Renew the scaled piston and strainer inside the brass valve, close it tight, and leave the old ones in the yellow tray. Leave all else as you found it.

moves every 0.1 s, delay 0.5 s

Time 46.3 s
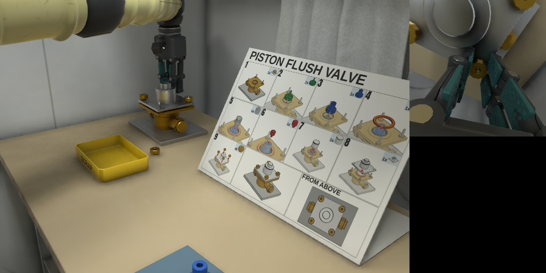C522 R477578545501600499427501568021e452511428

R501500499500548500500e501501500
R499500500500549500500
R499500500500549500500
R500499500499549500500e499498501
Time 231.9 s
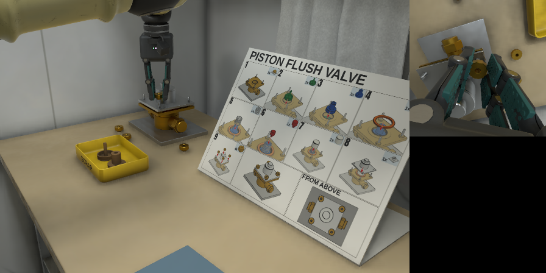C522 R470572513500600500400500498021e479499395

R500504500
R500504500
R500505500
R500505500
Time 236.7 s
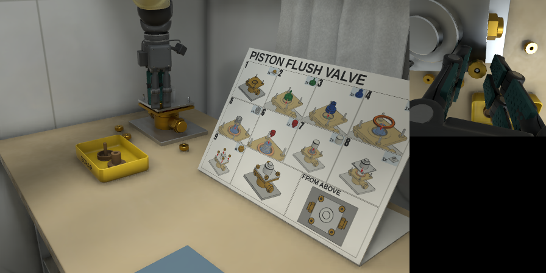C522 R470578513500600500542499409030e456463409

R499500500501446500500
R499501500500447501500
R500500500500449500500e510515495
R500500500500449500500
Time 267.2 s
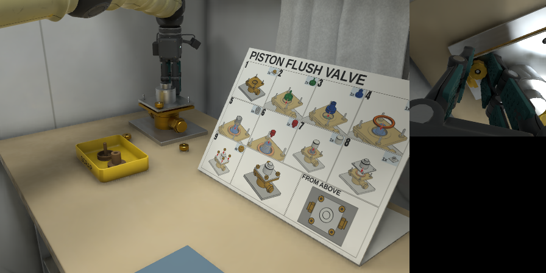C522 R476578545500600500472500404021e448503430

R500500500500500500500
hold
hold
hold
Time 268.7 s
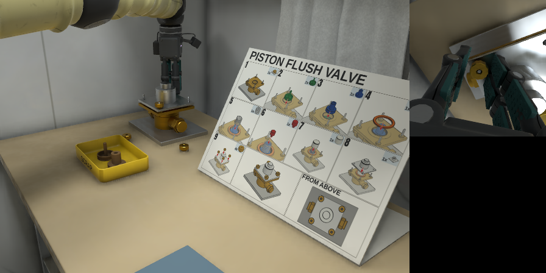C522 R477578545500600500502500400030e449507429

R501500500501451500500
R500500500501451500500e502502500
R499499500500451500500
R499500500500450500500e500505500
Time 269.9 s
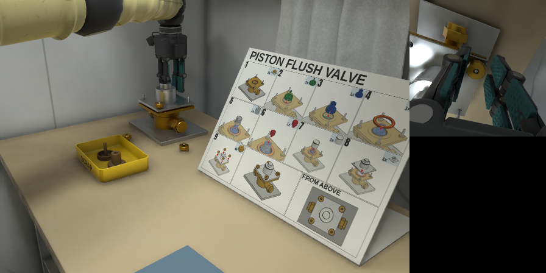C522 R477577545500600500574500567030e451510428

R500500500501451500500e503504499
R500499500501451500500
R500500499500452500500
R500500499500468500500
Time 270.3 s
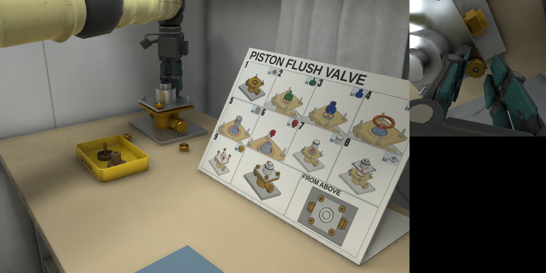C522 R477578545500600500508500600030e451511428

R499500500500488500488
R500499500500500500500
R500499500500507500500
R499499500500522500500e501502500
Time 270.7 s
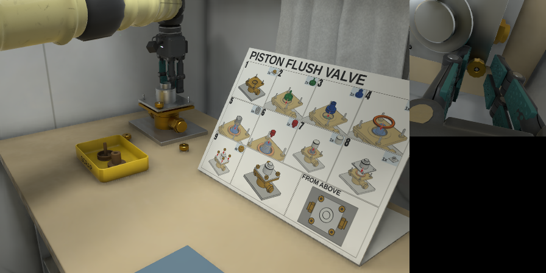C522 R477578545500600500437500578030e451512428

R499499500500539500500
R499499500500548500500
R499499501500550500500e499500500
R499499501500549500500
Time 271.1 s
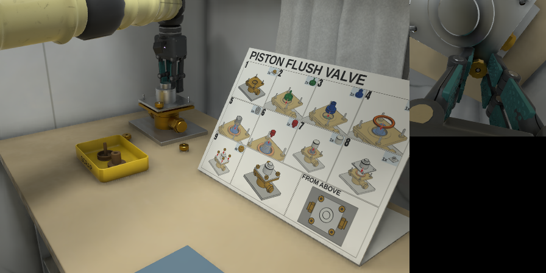C522 R477578545500600500426500567022e451512428

R499499501500549500500
R499499501500550500500
R499499501500550500500e499500502
R499499501500549500500
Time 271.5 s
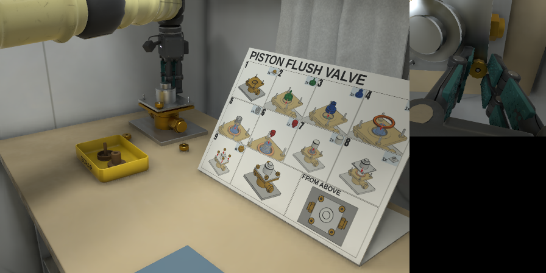C522 R477578545500600500475500597022e452511428

R499499501500549500500
R499499502500550500500e498499500
R499499502500550500500
R499499502501549500500
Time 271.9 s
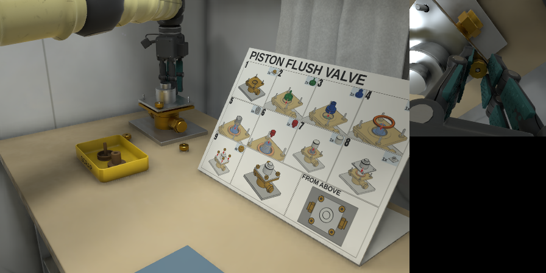C522 R477578545501600500548500588022e451510428

R499499502501549500500e500498501
R500499502500550500500
R500499502500550500500
R500499502501549500500e501499500
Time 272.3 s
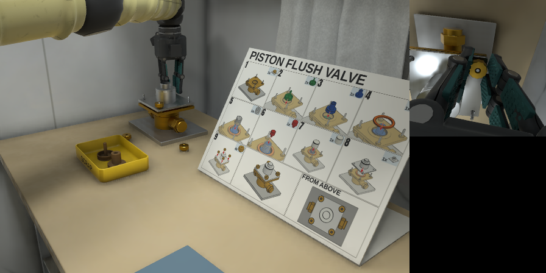C522 R477578545501600499595500531022e451510428

R500500502501549500500
R500500502501550500500
R500500502500550500500e498497501
R500500502500550500500
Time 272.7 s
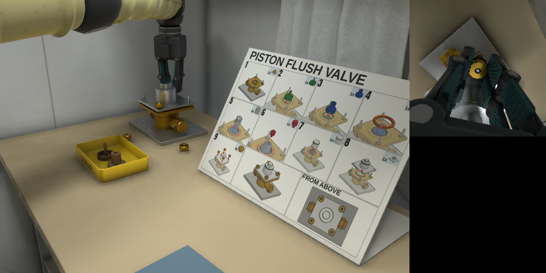C522 R476578545500600499590499457022e450509429

R500500501500549499500
R500500501500549499500
R500500501500549500500
R500500501500537500500e499499501
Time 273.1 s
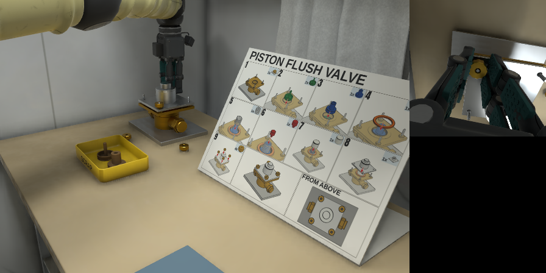C522 R476578545500600499536500407022e450508429

R500500501500517500500
hold
hold
R500500500
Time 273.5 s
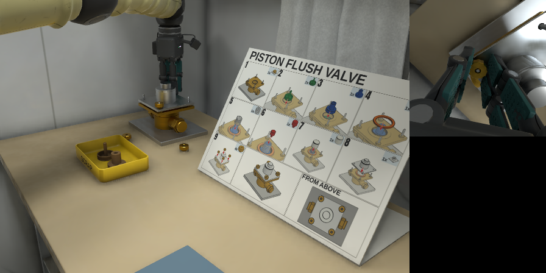C522 R476578545500600500462500407022e450506429

hold
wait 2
R500500501500497500510
R500499502500491500508
R500499501500475500500e501507500
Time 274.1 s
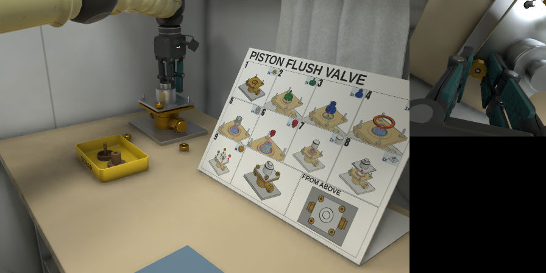C522 R476578545500600500441500419022e450505429

R500500500500459500500
R501500500501452500500
R500500500501451500500
R499500500500451500500e501505498
R499500500500451500500
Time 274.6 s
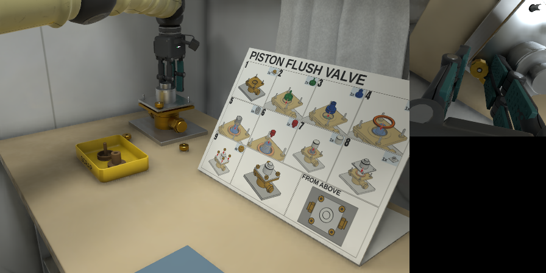C522 R476578546500600500451500413030e449505429

R500500500500451500500
R500499500500451500500e500503499
R499499500500450500500
R501500500500451500500
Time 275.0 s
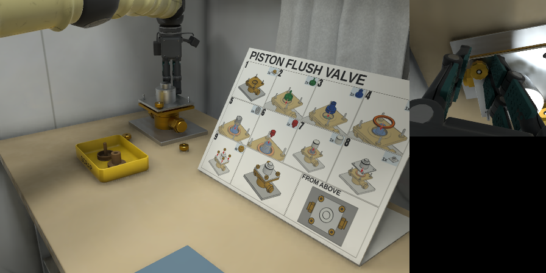C522 R477578545500600500521500402030e450507429

R500501500501451500500e502503499
R499500500501451500500
R500499499500451499500
R500499500500451499500e501503498
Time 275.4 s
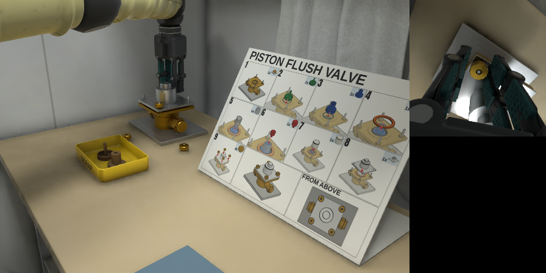C522 R476578545500600500583500444030e450509429

R499500500500451500500
R500501500500451500500
R500500500500451500500e500503499
R499499500500451500500
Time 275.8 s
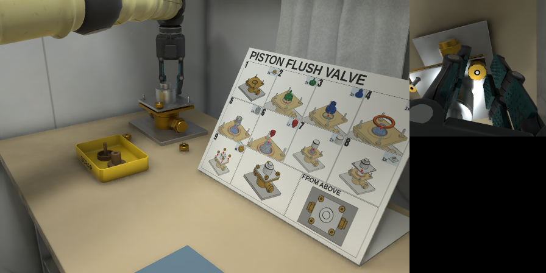C522 R477578545500600500599500516030e451510429

R500500500500451500500
R500499500501451500500e503502499
R499500500501451500500
R500500500500451500500
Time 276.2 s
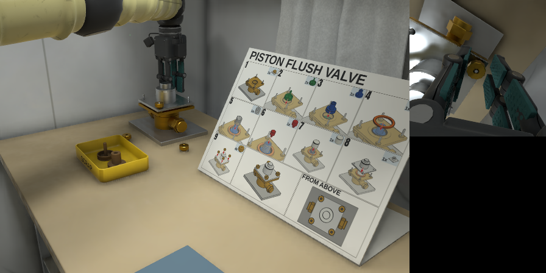C522 R477578545501600500561500580030e451510428

R500500500500451500500e500503500
R500499500500452500500
R501500499500468500500
R500500499500488500488
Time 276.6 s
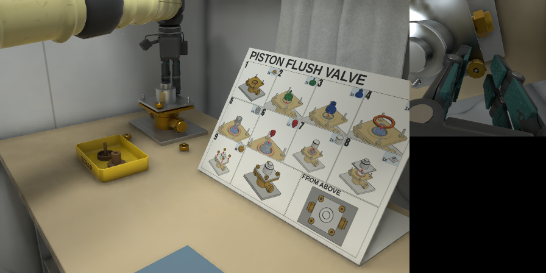C522 R476578545500600500489500599030e451511428

R499500500500500500500
R499500500500506500500
R499500500500522500500
R499500500500539500500e501502499
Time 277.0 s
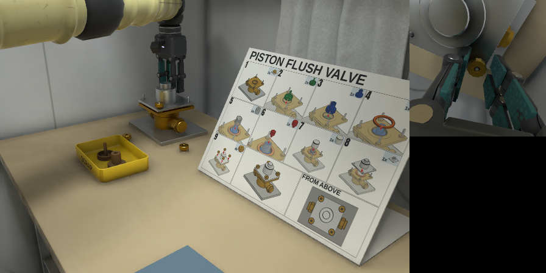C522 R477578545500600500427501568030e451512428

R499500500500547500500
R499500500500549500500
R499500501500549500500e499499500
R499500501500549500500
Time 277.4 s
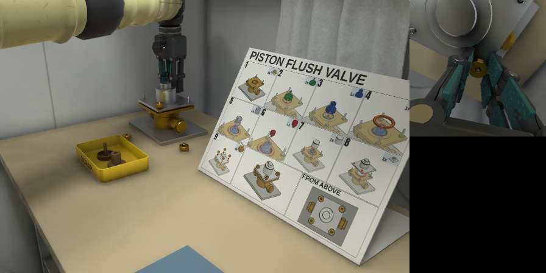C522 R477578545500600500429501571022e451512428

R499500501500549500500
R499500501500550500500e499500502
R499500501500550500500
R499500501500549500500
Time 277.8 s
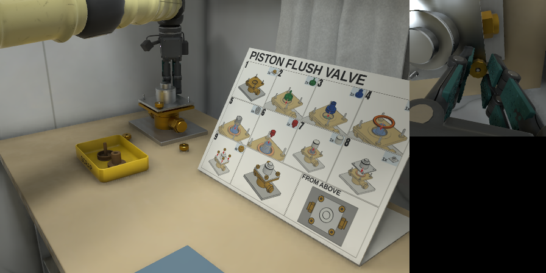C522 R477578545501600500493500600022e452511428

R499500502500549500500e498499500
R499500502500549500500
R500500502501549500500
R500500502501549500500e500499500
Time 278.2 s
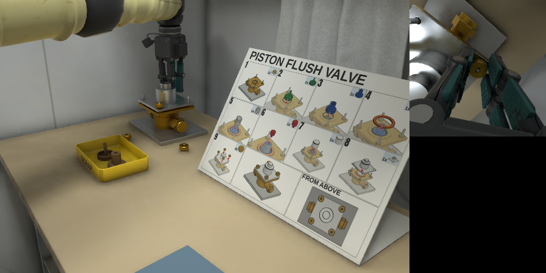C522 R477578545501600499564500577022e451511428

R500500502500549500500
R500500502500549500500
R500500502500549500500e499498499
R500500502500549500500
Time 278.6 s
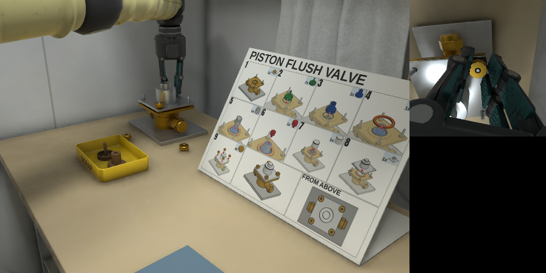C522 R477578545500600499599500512022e451510428

R500500501500549500500
R500500501500549499500
R500500501500549499500
R500500501500550500500e499498500
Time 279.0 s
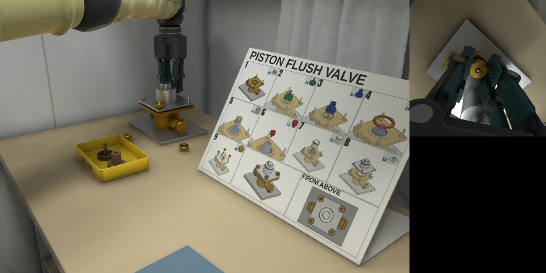C522 R476578545500600499580499441022e450508429

R500500501500550500500
R500500501500549500500
R500500501500536500500
R500500501500516500500
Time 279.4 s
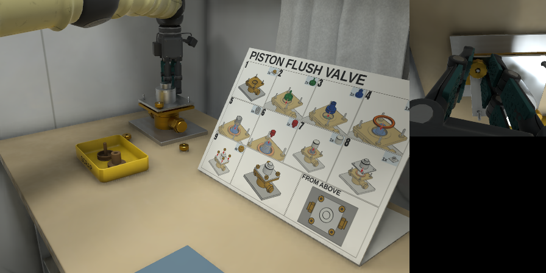C522 R476578545500600499518499402022e450507429

hold
hold
R500500500500500500500
hold
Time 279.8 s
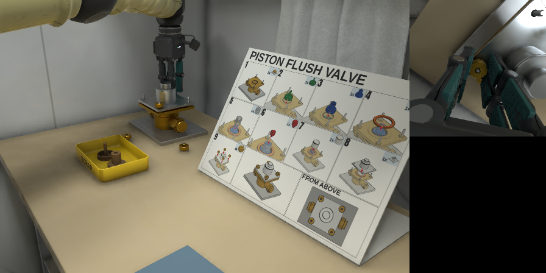C522 R476578545500600500447500415022e449505429

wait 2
R500500501500496500510
R500500502500490500508
R500500501500474500500e500505500
R500500500500457500500
R501499499500450500500e502505498
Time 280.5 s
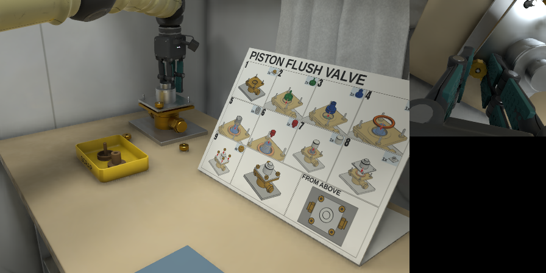C522 R476578545500600500441500420022e449504429

R500499500501450500500
R500500500501450500500
R500500500500449500500e500506500
R500500500500448500500
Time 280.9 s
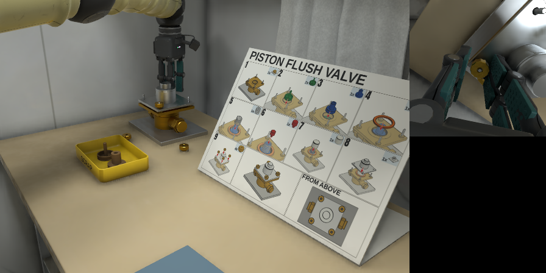C522 R476578546500600500458500409030e449505430

R499501500500449500500
R500499500501449499500e503502499
R500499500501449500500
R500500499500449500500
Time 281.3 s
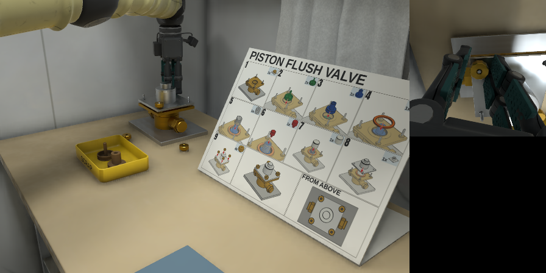C522 R477578545500600500533500406030e450507429

R499500500500449500500e500504500
R499499500500449500500
R500500500500449500500
R500500500501449500500e502502499
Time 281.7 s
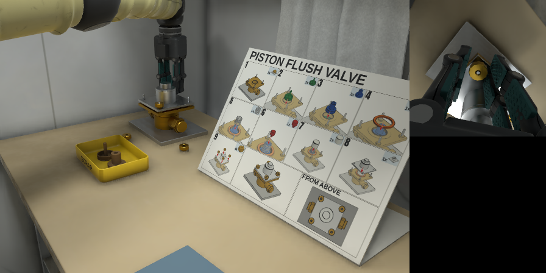C522 R476578545500600500591500457030e450508429

R499500500501449500500
R500500500501449500500
R500500500500449500500e499504501
R500500500500449500500
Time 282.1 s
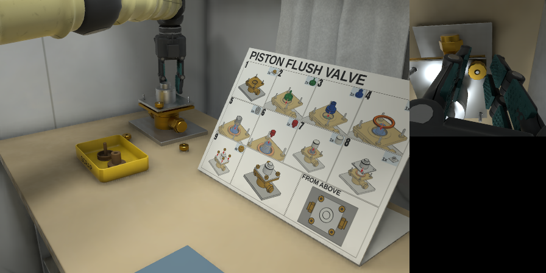C522 R476578545500600499594500534030e450510429

R500500500501449500500
R500499500501449500500e502503499
R499499500500450499500
R499500500500449499500
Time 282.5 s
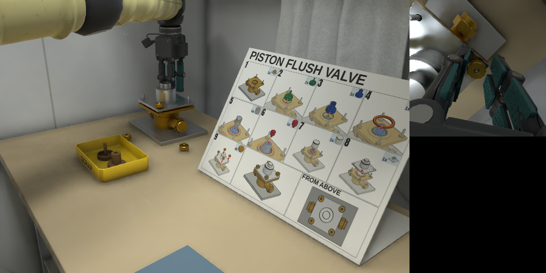C522 R477578545500600500542500591030e451510428

R500500500500449500500e501505498
R500500500500451500500
R500500500500467500500e501506498
R500500500500487500482
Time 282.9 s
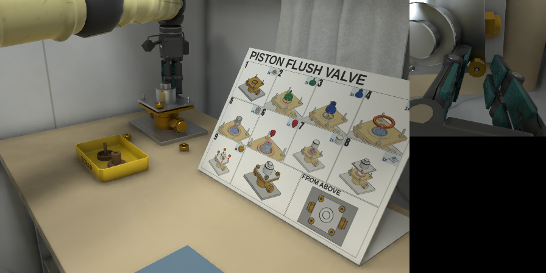C522 R477578545500600500457500590030e451512428

R500500499500500500500
R500499499500507500500
R500499500500522500500
R500499501500539500500
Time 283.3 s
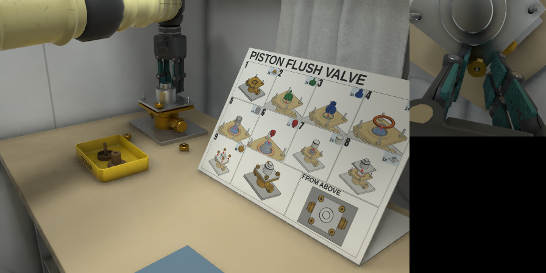C522 R477578545500600500410501543030e451513428

R500499501500548500500
R500499501500550500500e499499500
R500499501500550500500
R500499501500550500500
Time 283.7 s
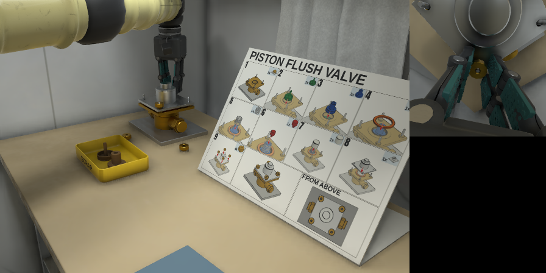C522 R477578545500600499407501537021e452514428

R500499501500550500500e500500499
R500499501500550500500
R500499501500550500500
R499499501500550500500e499498502
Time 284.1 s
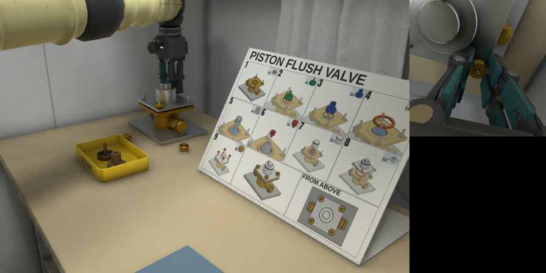C522 R477578545500600499449501586021e452513428

R499499501500550500500
R500499501500550500500
R500499501499550500500e496500502
R500499501499551500500
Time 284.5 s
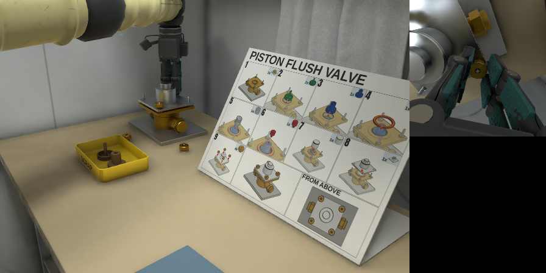C522 R477578545500600500522500598021e452512428

R499499501500551500500
R499499501500550500500e499500500
R500499501500549500500
R500499501500550500500
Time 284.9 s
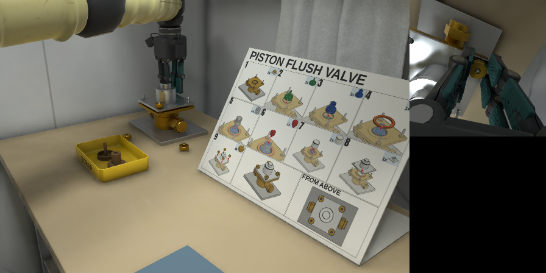C522 R477578545500600500583500556021e452511428

R500499501500550500500
R500499502500550500500e498499500
R500499501500550500500
R500499501500550500500
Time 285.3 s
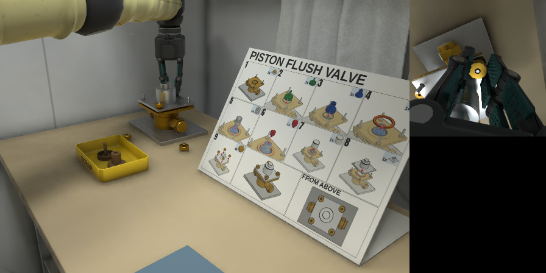C522 R477578545501600499599499483021e451510428

R500499501500550500500e499499501
R500499501500550500500
R500499501500550500500
R500499501500550500500
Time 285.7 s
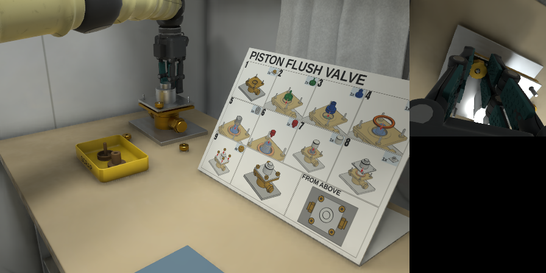C522 R477578545500600499552499415021e451509428

R500499501500540500500
R500499501500521500500
hold
hold
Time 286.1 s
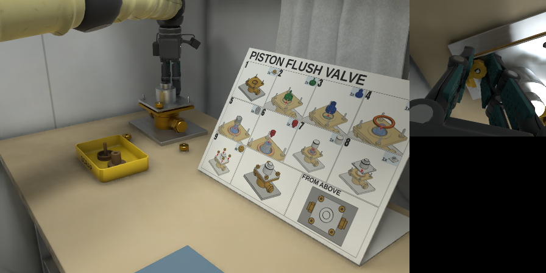C522 R476578545500600500488500401021e451508428

R500499501500507500500
R500499501500513500500
R500499501500516500500
R500499501500516500500
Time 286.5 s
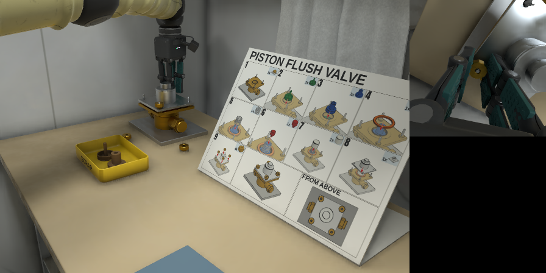C522 R476578545500600500438500421021e450506429

R500499501500516500500e500503500
R500499501500515500500
R500499501500512500500
R500499501500509500500
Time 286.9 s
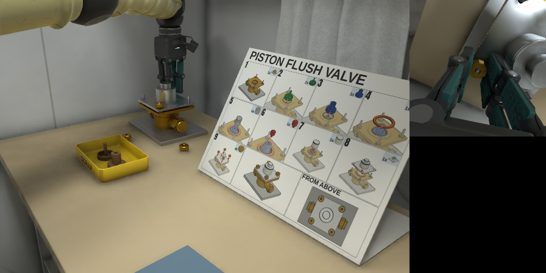C522 R476578545500600500429500429021e450505429

R500499501500507500500
R500499501500507500500
R500499501500507500500
R500500500500499500500
